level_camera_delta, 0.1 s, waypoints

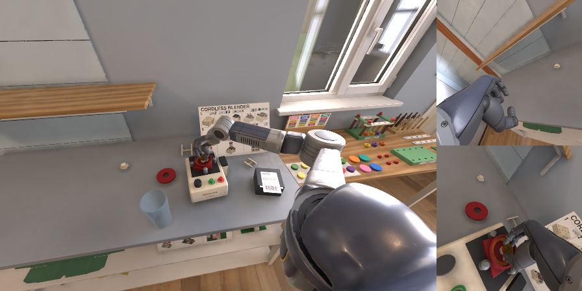R -74 509 533, -1 100 0, -71 -1 71, 14, tips 9 32 123, 24 58 125, 5 63 125, -10 42 56, -22 42 51. L -510 322 119, -21 94 27, 57 34 -75, 15, tips 17 -25 106, 17 -68 108, 6 -44 74, -10 -40 66, -21 -39 59. Base. Head -33 39. Camera 655, 0 64 77, 100 0 0

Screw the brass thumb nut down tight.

R502501503500504499487t516537482i496481491m500481491r500501500l501499501 L501500501500500500499i500500500m500500500r500499499l500500499 B500500500
